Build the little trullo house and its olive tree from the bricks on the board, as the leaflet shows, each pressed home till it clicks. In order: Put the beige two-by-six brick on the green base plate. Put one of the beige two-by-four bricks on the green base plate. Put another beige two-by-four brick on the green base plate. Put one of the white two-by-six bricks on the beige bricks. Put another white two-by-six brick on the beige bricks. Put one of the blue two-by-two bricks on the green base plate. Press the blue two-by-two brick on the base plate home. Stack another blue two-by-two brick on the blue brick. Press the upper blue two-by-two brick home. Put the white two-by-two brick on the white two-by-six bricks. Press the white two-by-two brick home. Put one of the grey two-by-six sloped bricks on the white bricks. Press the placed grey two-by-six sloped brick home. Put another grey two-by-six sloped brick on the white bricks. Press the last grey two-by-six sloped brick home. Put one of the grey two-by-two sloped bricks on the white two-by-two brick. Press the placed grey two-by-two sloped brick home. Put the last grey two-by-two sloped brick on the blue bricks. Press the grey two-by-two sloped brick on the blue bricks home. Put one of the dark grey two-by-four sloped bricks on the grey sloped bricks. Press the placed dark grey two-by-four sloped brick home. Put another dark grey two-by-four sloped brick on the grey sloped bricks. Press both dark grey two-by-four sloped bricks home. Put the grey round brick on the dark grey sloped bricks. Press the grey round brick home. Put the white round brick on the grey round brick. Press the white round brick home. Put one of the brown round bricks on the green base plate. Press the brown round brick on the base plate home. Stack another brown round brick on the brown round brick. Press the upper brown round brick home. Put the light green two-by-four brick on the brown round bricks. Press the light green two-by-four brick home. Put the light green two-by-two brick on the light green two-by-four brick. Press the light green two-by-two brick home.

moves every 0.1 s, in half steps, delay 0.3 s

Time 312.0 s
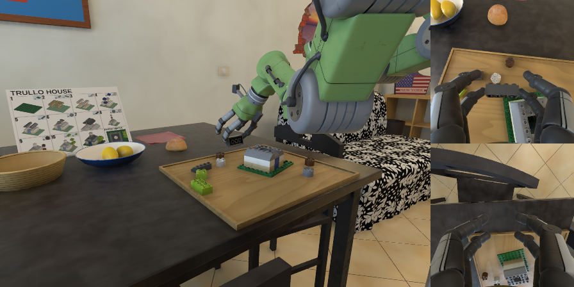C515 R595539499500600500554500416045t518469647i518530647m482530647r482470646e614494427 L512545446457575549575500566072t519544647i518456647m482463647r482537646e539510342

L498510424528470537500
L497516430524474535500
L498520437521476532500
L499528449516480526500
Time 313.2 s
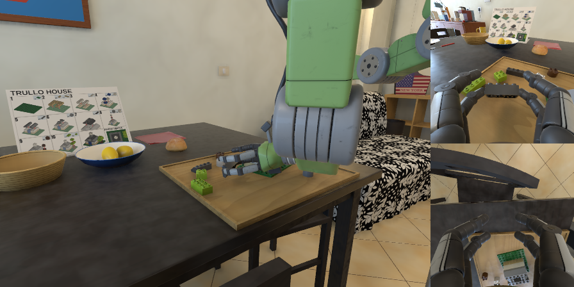C515 R595539499500600500554500416045t518469647i518530647m482530647r482470646e614494427 L509559416413525543544500590072t519544647i518456647m482463647r482537646e530515325

L500506500
L500504497
L500502497
hold
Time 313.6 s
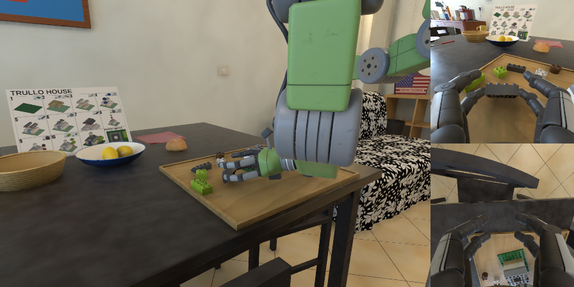C515 R595539499500600500554500416045t518469647i518530647m482530647r482470646e614494427 L509562416413525542544500590072t519544647i518456647m482463647r482537646e531516327

hold
L502500499
hold
hold
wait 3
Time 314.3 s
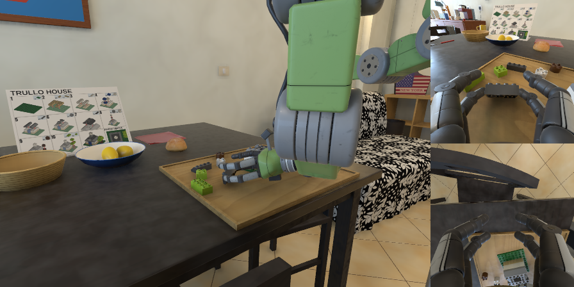C515 R595539499500600500554500416045t518469647i518530647m482530647r482470646e614494427 L509563416413525542544500590072t519544647i518456647m482463647r482537646e531516327

hold
L500500500
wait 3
L500502497
L500506497
L503506497
L505504496
L508504494m500502500r500499500
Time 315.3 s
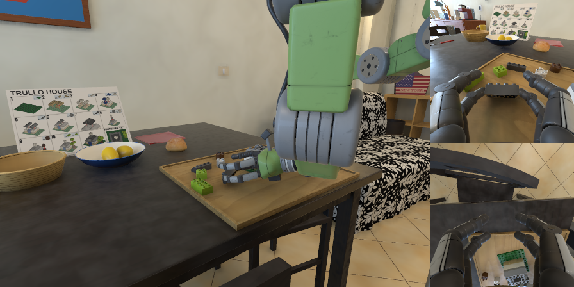C515 R595539499500600500554500416045t518469647i518530647m482530647r482470646e614494427 L509563416413525542544500590072t519544647i518456647m482463647r482537646e531516327

L511504494m500503500r500498501
L511504494m500504500r500496501
L511504494m500507500r500493501
L511506494m500508499r500491499
